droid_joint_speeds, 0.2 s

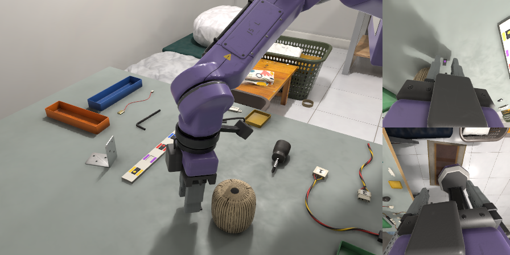R joints 140 3 63 88 116 91 -141, 420 61 223, 0 0 -100, 0 -100 0, 94. L joints 120 35 -49 59 54 -69 -15, 416 727 32, 8 6 -100, 60 -80 0, 30. Torso joints 639. Camera 250 1107 468, 33 -76 -56, -92 -39 -1

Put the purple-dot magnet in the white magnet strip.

[0.00, -0.01, 0.00, -0.01, 0.00, 0.00, 0.00, 0.00, -0.01, 0.01, 0.01, -0.01, 0.00, -0.01, 0.01, 0.68, 0.000]
